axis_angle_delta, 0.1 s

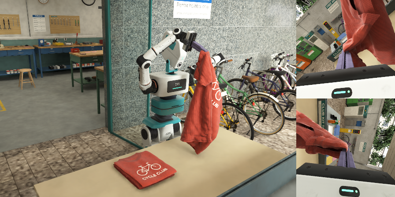R 549 -153 1544, 92 7 -38, 38 -2 93, 3. L 485 41 1258, 92 -13 -38, -30 -84 -45, 3. Base. Camera 1660 -1396 1741, -77 56 -30, 58 81 2

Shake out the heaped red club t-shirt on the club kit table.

right position: -0.6 -0.4 -0.6; rotation: -0.58 0.55 -0.60 0.9; gripper: 0.0
left position: 0.2 3.2 2.3; rotation: 0.96 -0.01 -0.26 7.3; gripper: 0.0
base: 0.0 0.0 0.0
